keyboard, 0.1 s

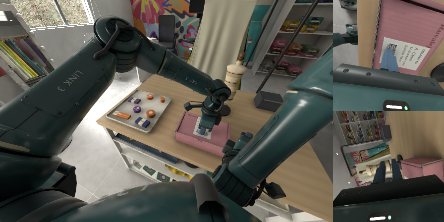R 273 323 215, 67 25 70, -11 96 -24, 17. L 159 401 305, -2 100 0, 39 1 92, 0. Base. Head 16 42. Camera 481, 0 67 74, 100 0 0

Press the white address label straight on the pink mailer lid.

R> z37 L> a7 r15 w1 z40
